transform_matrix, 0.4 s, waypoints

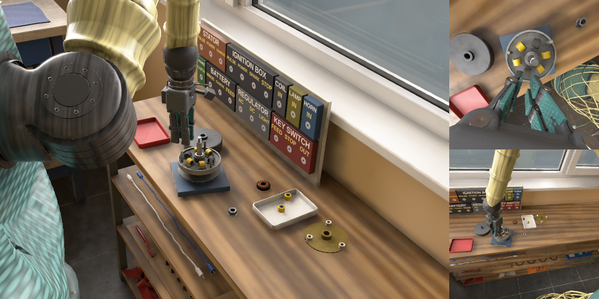R 668 -312 132, -1 0 -100, -95 30 0, 16. Base. Camera -564 -397 898, 84 -2 -55, -1 -100 2
matrix: -0.301 -0.954 -0.005 0.668 -0.954 0.301 -0.001 -0.312 0.002 0.005 -1.000 0.132; gripper: 0.016
base: 0.000 0.000 0.000

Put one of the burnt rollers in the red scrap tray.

matrix: -0.300 -0.954 -0.002 0.666 -0.954 0.300 -0.001 -0.314 0.001 0.002 -1.000 0.094
